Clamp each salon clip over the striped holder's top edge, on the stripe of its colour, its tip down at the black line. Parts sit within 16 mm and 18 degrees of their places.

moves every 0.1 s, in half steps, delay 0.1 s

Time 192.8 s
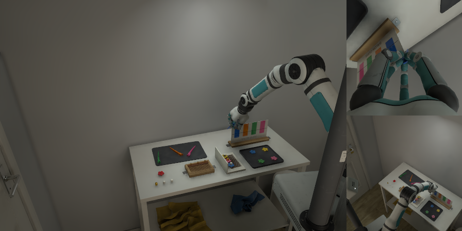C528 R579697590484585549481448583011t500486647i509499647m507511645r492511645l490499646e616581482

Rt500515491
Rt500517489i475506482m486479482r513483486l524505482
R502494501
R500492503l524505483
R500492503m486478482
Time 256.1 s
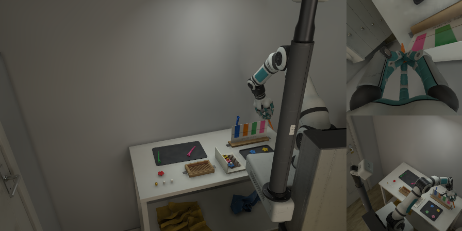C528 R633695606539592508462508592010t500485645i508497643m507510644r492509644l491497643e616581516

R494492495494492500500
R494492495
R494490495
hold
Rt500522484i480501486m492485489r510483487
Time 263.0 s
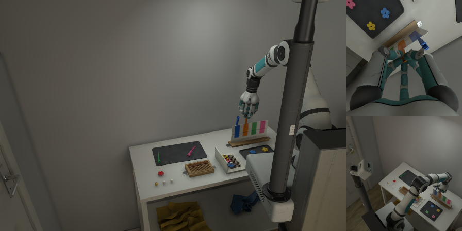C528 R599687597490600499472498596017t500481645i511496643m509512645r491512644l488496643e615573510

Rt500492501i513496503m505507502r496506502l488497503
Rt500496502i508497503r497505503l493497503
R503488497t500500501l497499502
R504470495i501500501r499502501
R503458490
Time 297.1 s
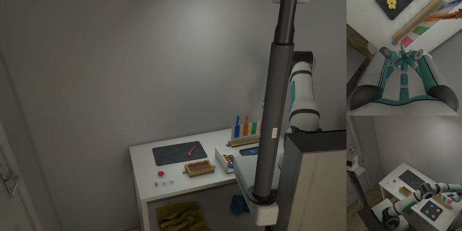C528 R633688606481598499477497597010t500485645i509496643m508510644r493509644l491496643e624584515

R453490487502500491500t499524483m494483489r511484487
R450494484
R450496484500500497500
R453498487501500498500
R456500487
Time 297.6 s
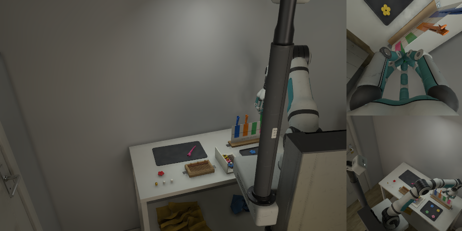C528 R621687603488599501477497597010t500485645i509496643m508510644r493509644l491496643e616578511

R463498488
R474498491
R487498494
R495498496
hold
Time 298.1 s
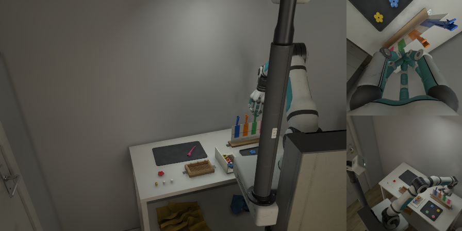C528 R613687601488599501477496597010t500485645i509496643m508510644r493509644l491496643e614577510

hold
Rt500513493i491500495m497491495r505491495l509501495
Rt500499500i499500500m500499500r500499500l501500500
Ri501500500m500501500r500501500l499500500
Rt500500499m501501500
Rt500500499i501500499r500501499l499499500
Rm501501499r499501499l498499500
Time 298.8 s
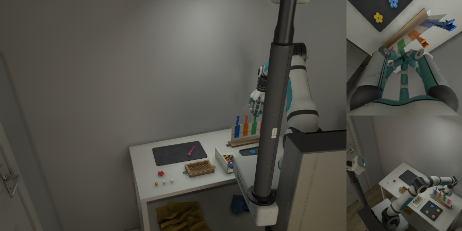C528 R613687601487599501477496597015t500482645i511496643m509511645r492511644l490496643e614577510

Rt500496500i505498501m504504500r497504500l494498501
Rt500493500i511497502m505506501r495507501l488496502
Rt500493501i513496503m504506502r495507502l489497503
Rt500497501i508498502m503505502r496505502
R501488498t500500501i504499502
R501470496r499502501
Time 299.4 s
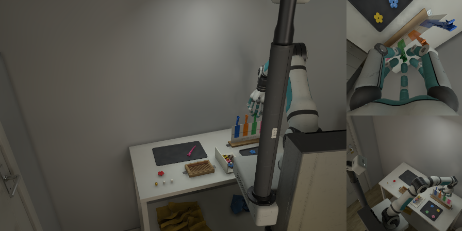C528 R613686600487599501477496597031t500475646i523492646m514518646r487518646l478493646e614577510

R503458490
R505458481
R505470481m500501500
R503484490
hold
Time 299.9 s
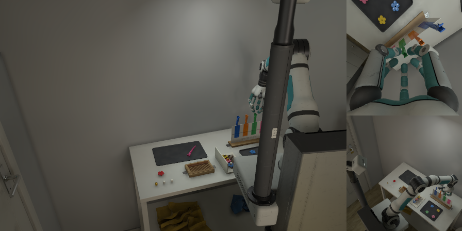C528 R614678597487599501477496597032t500476647i523492647m514519646r486520646l477492646e614572505

hold
hold
Rt500497501i504499502m502503501r498503501l495499502
Rt500481505i523493506m511515505r488515505l480494506
Rt500462506i559481501m525534506r475534506l443482502
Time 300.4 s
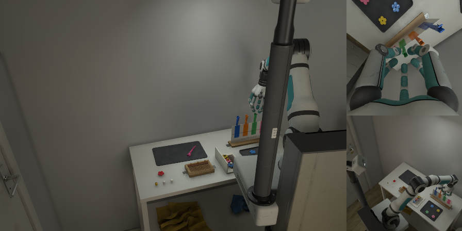C528 R614678598487599501477496597043t500470649i529490649m517524648r483524648l471491649e614572505

Rt500444500i577475485m531542501r469542501l425476488
Rt500454495i559481482m527537495r473538495l432478477
Rt500472494m517524494r482524494
Rt500489496i513496491
Ri510497491m504505498l493498494
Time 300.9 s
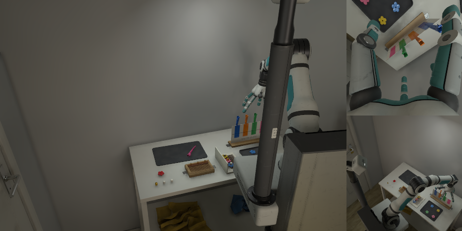C528 R614678598487599501477496597158t500411647i605466636m551571648r448571648l390464631e614572505

hold
Rr500501499
R488494495500506500500t500508500m498498499r502498499
R466488490498518499500t500512501m496495500r504495500
R439480483497532497500t500512500m494493500r506493500
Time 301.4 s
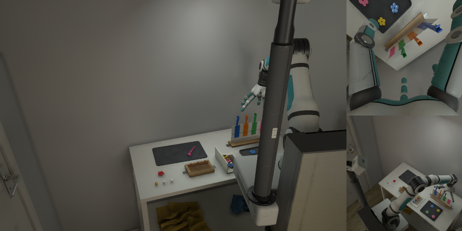C528 R611677597488599501483497599154t500417647i612464629m551570647r449570647l387464629e612571504

R413470476497544497500t500509500m494492500r506492500
R395464472498552499500t500506500m494491500r506491500
R391464471500554500500t500504500m494491500r506492500
R391470471499556502500t500504500m494491500r506491500
R391478471499560502500t500505500m493491500r506492500
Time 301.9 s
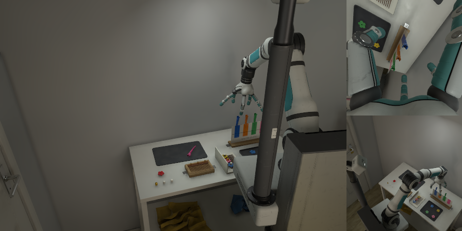C528 R583668590491599505531498595125t500428647i612464629m541556647r459557647l387464629e601564495

R391494471497562503500t500506500m493491500r506492500
R391512471495566503500t500507500m493491500r506491500
R397536473493566502500t500508500m493491500r506491500
R406556476492566501500t500508500m493490500r507491500
R413570476490566499500t500508500m493490500r507491500
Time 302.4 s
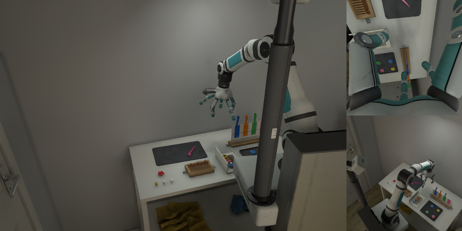C528 R553675583494600504580502559096t500439647i612464629m531543647r468544647l387464629e589566495

R419578479490564499500t500508500m493490500r507491500
R423582480493562499500t500508500m493490500r507491500
R425584481494562498500t500509500m493490500r507490500
R424584478495562496500t500510500m493491500r507490500
R423582480498562496500t500511500m493491500r507490500
